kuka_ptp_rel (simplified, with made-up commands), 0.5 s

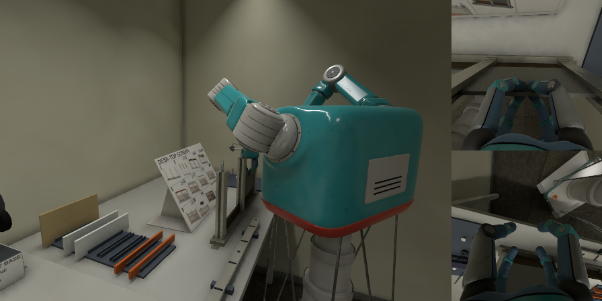R joints 125 45 -137 121 -69 34 152, 381 -197 148, 0 0 -100, -16 99 0, 49, tips 0 -31 123, 32 0 123, 0 31 123, -31 0 123. L joints 113 13 -112 71 -57 61 61, 476 -24 157, 2 2 -100, 100 -9 2, 9, tips 0 12 122, 12 0 121, 0 -11 121, -11 0 121. Torso joints 398. Base. Camera -404 637 477, 84 -51 -19, -51 -86 3

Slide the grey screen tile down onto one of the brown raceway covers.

R: PTP_REL {A1 0.10, A2 -0.02, A3 -0.04, A4 0.13, A5 -0.08, A6 -0.06, A7 0.16}
L: PTP_REL {A1 0.47, A2 0.36, A3 0.22, A4 0.39, A5 0.16, A6 0.28, A7 0.08}
L: GRIP(17.8)
L: SET_thumb({thumb_x 0.0, thumb_y 14.8, thumb_z 5.3})
L: SET_index({index_x 15.7, index_y 3.0, index_z 5.2})
L: SET_middle({middle_x -2.0, middle_y -22.7, middle_z 12.5})
L: SET_ring({ring_x -16.0, ring_y 3.0, ring_z 6.4})
